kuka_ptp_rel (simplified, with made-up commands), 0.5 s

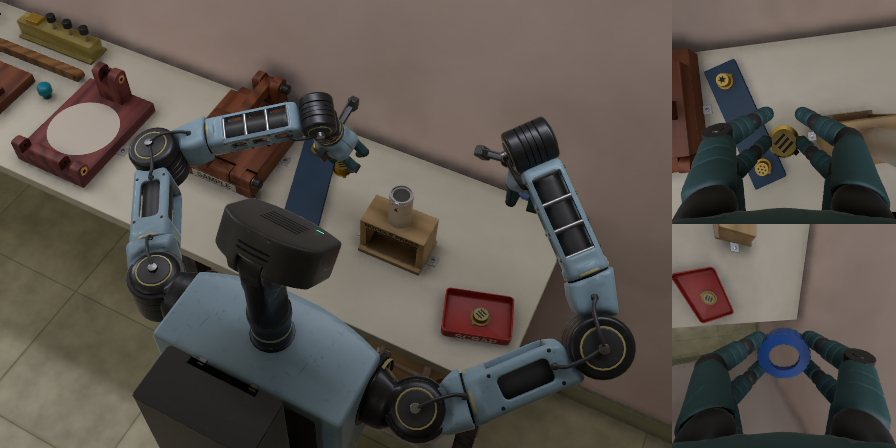R joints 113 51 -75 97 -92 102 -140, 524 -240 350, 46 -1 -89, 88 9 46, 36, tips 18 -26 131, 19 26 131, -19 28 131, -19 -28 131. L joints 92 41 -79 99 -107 85 -41, 574 148 174, 42 -5 -90, -13 -99 -1, 21, tips 19 19 131, 19 -19 131, -19 -21 132, -19 21 131. Torso joints 614. Base. Camera -400 -366 1399, 53 29 -80, 47 -88 -1

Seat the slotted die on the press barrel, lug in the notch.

R: GRIP(21.0)
L: PTP_REL {A1 2.57, A2 -10.46, A3 4.79, A4 -4.71, A5 8.26, A6 -1.29, A7 -18.46}
L: GRIP(22.0)
L: SET_middle({middle_x 0.0, middle_y 1.1, middle_z -0.9})
L: SET_ring({ring_x 0.0, ring_y -1.9, ring_z -0.8})
